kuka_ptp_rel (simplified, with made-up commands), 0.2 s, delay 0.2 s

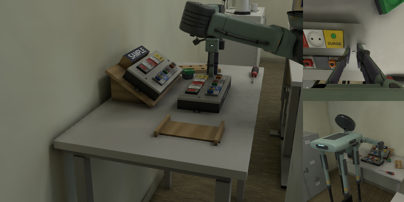R joints -19 105 86 121 76 85 -96, 521 -281 63, 0 0 -100, -11 -99 0, 18. Torso joints 617. Base. Camera 495 1167 464, 18 -92 -35, -98 -19 -1

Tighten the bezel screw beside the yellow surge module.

PTP_REL {A1 -0.21, A2 0.86, A3 0.68, A4 0.35, A5 -0.35, A6 -1.09, A7 -16.18}
GRIP(0.0)
SET_torso({t1 1.2})
